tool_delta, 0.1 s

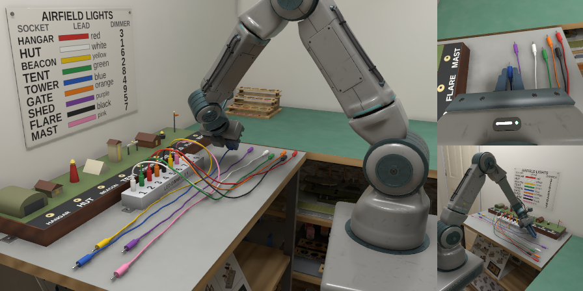R 42 381 1162, 34 67 66, 89 0 -45, 11. Base. Camera 426, 0 31 95, 100 0 0

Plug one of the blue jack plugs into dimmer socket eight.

R514487467505477495490 B500500500
